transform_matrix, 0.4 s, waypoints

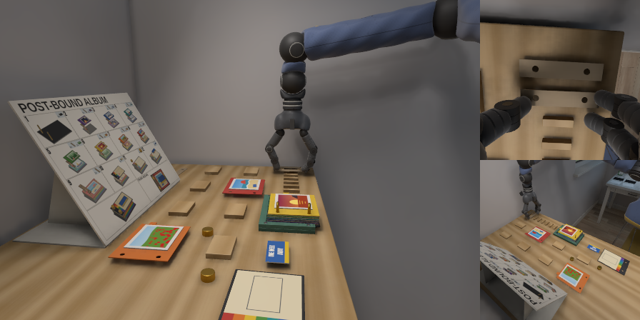R 691 -613 31, -1 0 -100, -94 -35 1, 71, tips 0 -47 176, 15 51 178, -15 42 177. Base. Camera 347 365 295, 46 -85 -23, -88 -48 -1
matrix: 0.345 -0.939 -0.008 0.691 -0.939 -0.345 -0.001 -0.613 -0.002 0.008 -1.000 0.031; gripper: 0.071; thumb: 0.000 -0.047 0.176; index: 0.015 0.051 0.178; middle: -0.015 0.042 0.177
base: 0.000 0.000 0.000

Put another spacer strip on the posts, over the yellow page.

matrix: 0.344 -0.939 -0.011 0.686 -0.939 -0.344 0.001 -0.599 -0.004 0.010 -1.000 0.060; gripper: 0.056; thumb: 0.000 -0.039 0.175; index: 0.015 0.041 0.178; middle: -0.015 0.041 0.177
